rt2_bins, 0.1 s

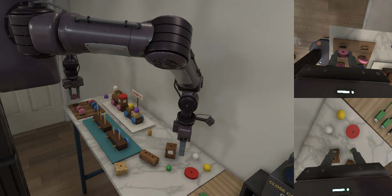R 499 -332 88, 0 -1 -100, -73 -69 0, 57. L 278 381 70, 0 0 -100, 100 3 0, 30. Base. Camera 10 -756 604, 53 73 -43, 82 -57 4

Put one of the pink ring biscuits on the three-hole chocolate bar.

0 128 128 128 128 128 128 122 130 123 132 128 128 141 189 128 128 128
